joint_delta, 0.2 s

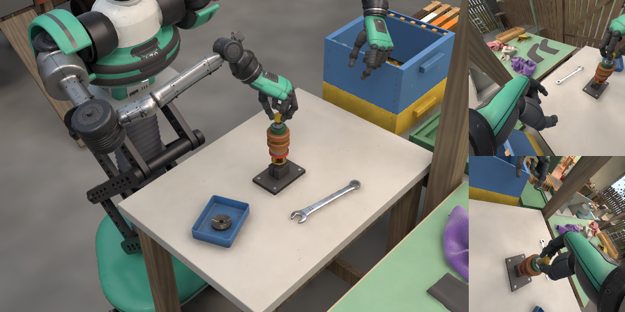R joints 88 21 -71 100 -117 75 -148, 496 86 1022, 3 0 -100, 71 70 2, 9, tips 15 33 124, 24 55 125, 5 59 125, -10 43 56, -22 42 51. L joints 115 75 -104 82 128 -65 -17, 530 357 1035, -18 -38 -91, -91 42 0, 32, tips 15 -14 124, 15 -79 125, 7 -43 74, -10 -40 66, -21 -39 60. Torso joints 241. Base. Camera 1348 -825 1941, -57 51 -64, 70 71 -6

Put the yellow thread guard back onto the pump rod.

R494502494501493493501491t503525490i497487494m500486493r500500500l501499500 L500499500499500500500499t500499500i500500500m500500500r500500500l500500500 B500500500
